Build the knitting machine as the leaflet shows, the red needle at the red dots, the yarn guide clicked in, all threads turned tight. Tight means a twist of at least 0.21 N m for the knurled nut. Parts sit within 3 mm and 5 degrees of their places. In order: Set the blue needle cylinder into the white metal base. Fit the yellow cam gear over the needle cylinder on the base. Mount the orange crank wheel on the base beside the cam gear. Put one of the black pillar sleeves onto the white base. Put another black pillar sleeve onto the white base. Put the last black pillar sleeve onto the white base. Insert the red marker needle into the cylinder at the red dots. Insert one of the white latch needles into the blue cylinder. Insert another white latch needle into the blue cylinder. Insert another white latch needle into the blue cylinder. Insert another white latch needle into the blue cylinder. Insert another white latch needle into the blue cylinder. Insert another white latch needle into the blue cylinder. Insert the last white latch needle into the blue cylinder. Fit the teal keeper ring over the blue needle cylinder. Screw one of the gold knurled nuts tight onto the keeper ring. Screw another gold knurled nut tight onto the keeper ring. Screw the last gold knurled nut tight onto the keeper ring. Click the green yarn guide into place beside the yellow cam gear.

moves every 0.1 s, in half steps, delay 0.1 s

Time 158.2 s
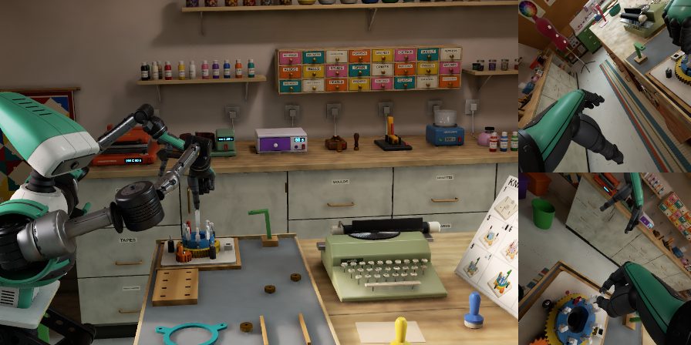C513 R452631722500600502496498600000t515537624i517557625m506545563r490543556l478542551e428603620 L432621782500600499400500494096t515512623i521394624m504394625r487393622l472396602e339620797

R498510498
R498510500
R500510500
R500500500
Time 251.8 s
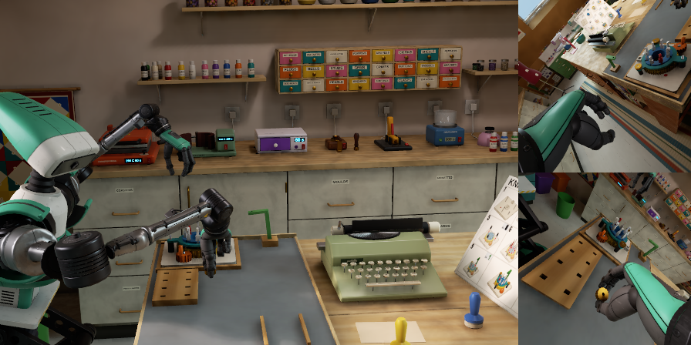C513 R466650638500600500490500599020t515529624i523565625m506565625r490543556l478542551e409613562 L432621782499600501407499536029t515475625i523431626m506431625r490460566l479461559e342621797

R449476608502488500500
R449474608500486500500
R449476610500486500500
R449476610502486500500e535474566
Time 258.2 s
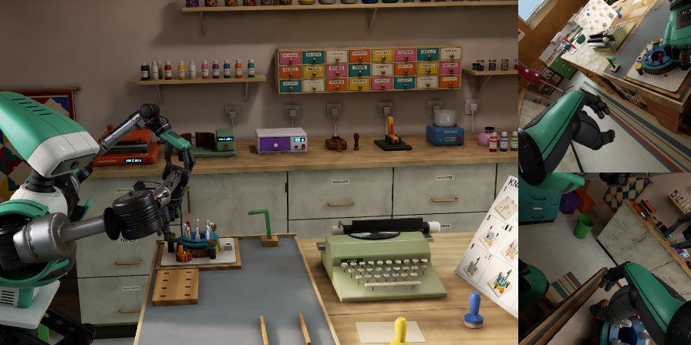C513 R428650713500600501460499592035t517518625i523568625m506568625r490543556l478542551e428604610 L432621782499600501407499536029t515475625i523431626m506431625r490460566l479461559e342621797

R509498524t496511498
R519500519t493509498
R525500513t491505499
R528502503t491500500
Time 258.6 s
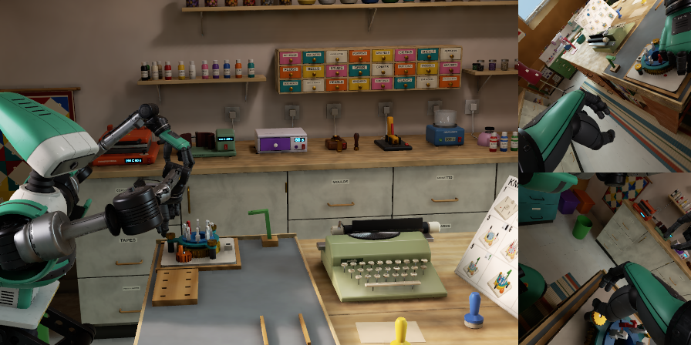C513 R428650718500600501460499592022t521531623i523568625m506568625r490543556l478542551e428604614 L431621782500600501407499536029t515475625i523431626m506431625r490460566l479461559e342621797

R526502493t492496501
R523502485t494493501
R517502481t497490502
R509502476t499489502
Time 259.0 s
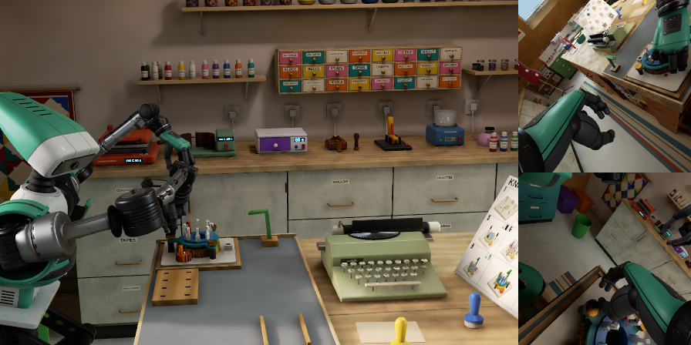C513 R432650718500600501460499592018t512535622i523568625m506568625r490543556l478542551e429605614 L432621782499600501407499536029t515475625i523431626m506431625r490460566l479461559e342621797

R499502476t502489502
R491500478t504490502
R485500481t506493502
R479500487t508497501
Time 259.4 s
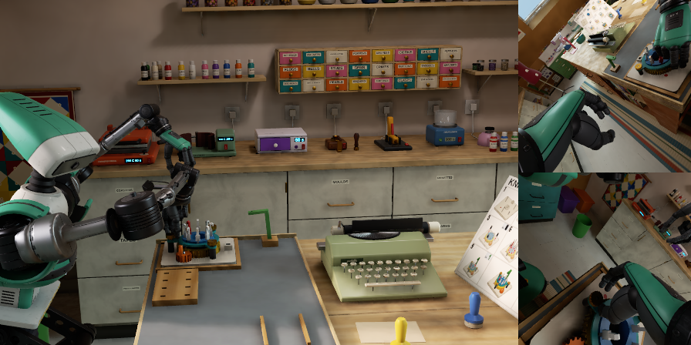C513 R434650714500600501460499592028t508525623i523568625m506568625r490543556l478542551e429606610 L432621782499600501407499536029t515475625i523431626m506431625r490460566l479461559e342621797

R476500495t506501500
R480498505t505503500e496486500
R481500513t502505500e498488510
R487500517t501506499
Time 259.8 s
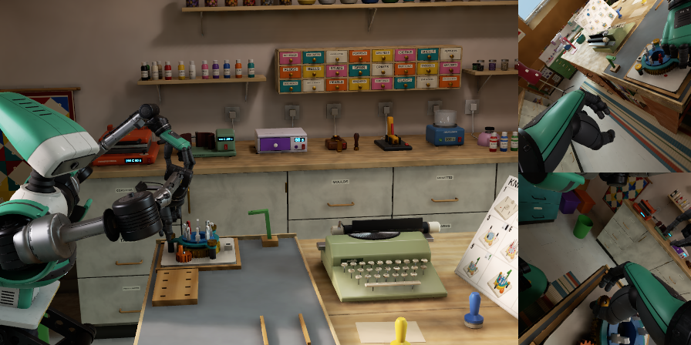C513 R429650712500600501460499592034t516519625i523568625m506568625r490543556l478542551e428604608 L432621782499600501407499536029t515475625i523431626m506431625r490460566l479461559e342621797

R493500522t500509499
R501500524t498510498
R509500522t496510498
R517500519t493509498
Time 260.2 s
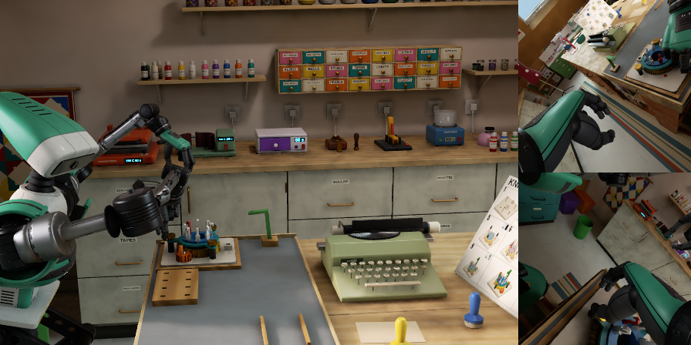C513 R427650716499600501460499592031t521522625i523568625m506568625r490543556l478542551e428604612 L432621782499600501407499536029t515475625i523431626m506431625r490460566l479461559e342621797

R526500511t491505499
R528502501t490500500
R526502493t492495501
R523502487t494492502
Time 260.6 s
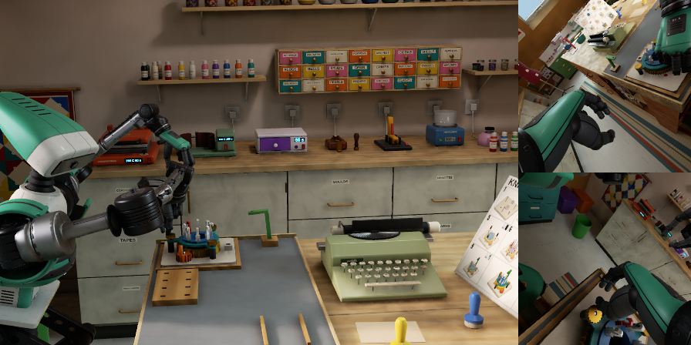C513 R430650719500600501460499592018t516535622i523568625m506568625r490543556l478542551e429605615 L431621782500600501407499535029t515475625i523431626m506431625r490460566l479461559e342621797

R517502481t496490502
R509502476t499488502
R501502474t502488502e499496478
R493502476t504490502
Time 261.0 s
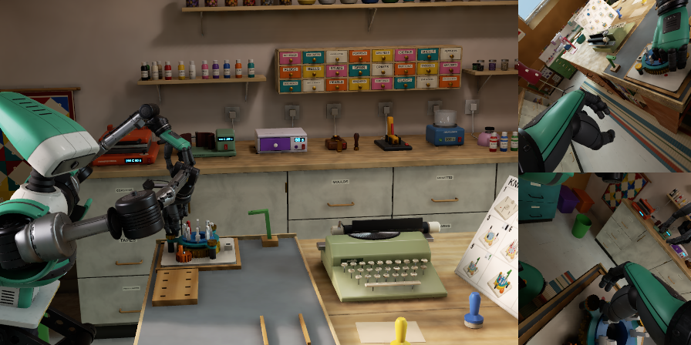C513 R434650716500600501460499592022t509530622i523568625m506568625r490543556l478542551e429606613 L432621782499600500407499536029t515475625i523431626m506431625r490460566l479461559e342621797

R487500481t506493502
R488498489t507497501
R494498496t505501500
Rt504503500
